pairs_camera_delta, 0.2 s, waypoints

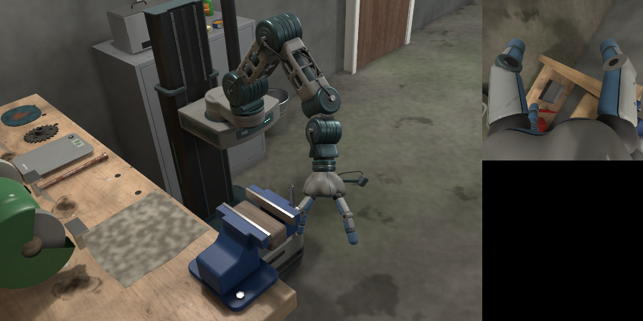R 215 187 1104, 1 100 -1, -83 1 -56, 160, tips 0 -93 158, 93 0 158, 0 126 136, -93 0 158. Camera 1600, -10 -82 -57

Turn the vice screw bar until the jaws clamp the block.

position x=+27 y=+12 z=-27 rotation rx=-0.3 ry=+0.0 rz=-0.2 index index_x=+0 index_y=+0 index_z=+0 middle middle_x=+0 middle_y=-1 middle_z=+1 ring ring_x=+0 ring_y=+0 ring_z=+0
